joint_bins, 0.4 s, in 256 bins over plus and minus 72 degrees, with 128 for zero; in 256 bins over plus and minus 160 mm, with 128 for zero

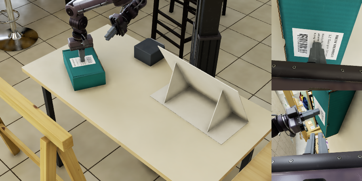R joints 31 37 -105 91 39 1 -35, 404 27 140, 62 74 -25, -30 -7 -95, 6. L joints 69 17 -106 56 -61 -5 55, 536 132 88, 0 0 -100, 97 24 0, 0. Torso joints 902. Base. Camera 435 1751 1240, -8 -76 -65, -100 10 0

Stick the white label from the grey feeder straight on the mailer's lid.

128 128 128 129 128 128 128 19 131 132 126 139 127 127 134 0 127 128 128 128
